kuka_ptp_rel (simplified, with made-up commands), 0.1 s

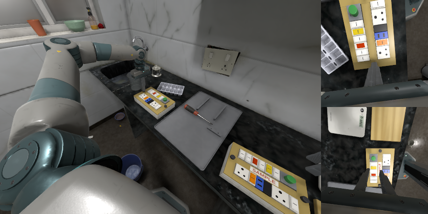R joints 133 57 -124 126 -69 77 -16, 462 -291 1036, 2 7 -100, -97 23 0, 37. L joints 110 62 -121 87 -81 77 99, 606 518 912, 1 1 -100, -98 21 -1, 0. Torso joints 661. Base. Camera 116 41 1389, 59 39 -70, 55 -84 0

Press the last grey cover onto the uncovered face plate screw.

L: GRIP(0.2)
